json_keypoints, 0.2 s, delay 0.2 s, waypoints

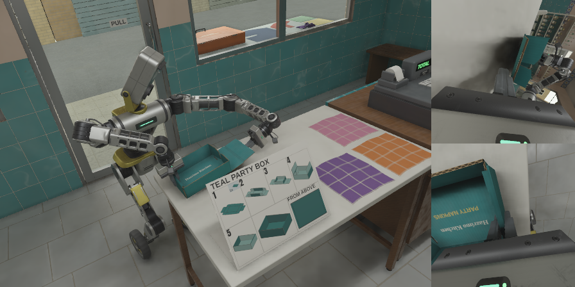R 449 -71 880, 3 14 -99, -14 -98 -15, 8. L 504 284 890, -13 -87 -47, -7 -46 88, 0. Base. Camera 1429 -540 1732, -69 49 -54, 63 77 -10
{"right": {"points": [446.0, -88.3, 998.6, 451.2, -57.1, 881.9, 447.3, -84.9, 877.8]}, "left": {"points": [519.2, 388.9, 945.8, 502.9, 279.4, 898.4, 504.4, 288.6, 880.7]}, "base": [0.0, 0.0, 0.000]}

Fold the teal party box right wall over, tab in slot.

{"right": {"points": [448.9, -73.0, 1000.0, 451.6, -55.0, 880.7, 448.0, -80.7, 879.6]}, "left": {"points": [519.2, 386.8, 960.8, 502.9, 277.5, 913.1, 504.4, 286.8, 895.5]}}
